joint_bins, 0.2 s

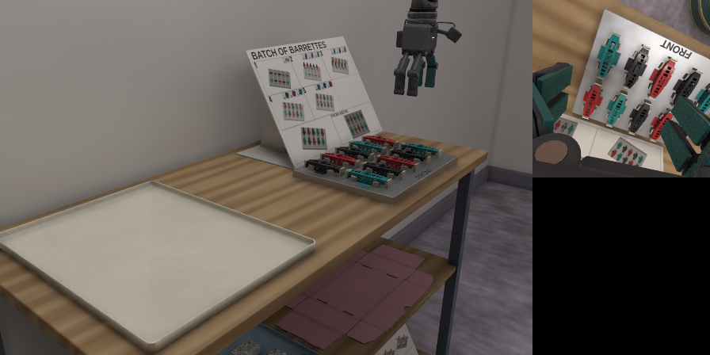R joints 165 38 -26 112 -38 -42 -8, 544 -625 180, 1 0 -100, 0 100 0, 107. Torso joints 597. Base. Camera 157 535 411, 53 -77 -35, -82 -57 -1

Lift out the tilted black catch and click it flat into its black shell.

125 133 132 133 117 133 80 168 129 128 128 128
